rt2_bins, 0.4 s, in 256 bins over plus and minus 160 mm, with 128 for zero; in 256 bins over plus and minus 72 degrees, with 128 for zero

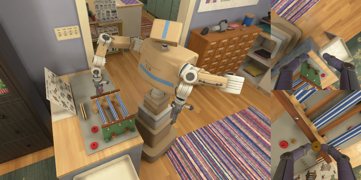R 463 -233 203, 0 0 -100, 81 59 0, 22, tips 0 -19 146, 0 20 147. L 319 354 319, 17 0 -99, 79 60 14, 34, tips 0 26 146, 0 -25 147. Base. Camera 899 618 1116, -51 -52 -69, -74 68 3

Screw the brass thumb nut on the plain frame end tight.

0 128 128 128 128 128 56 241 128 128 128 128 128 128 128 128 128 128 128 128 185 128 128 128 128 128 128 128 128 128
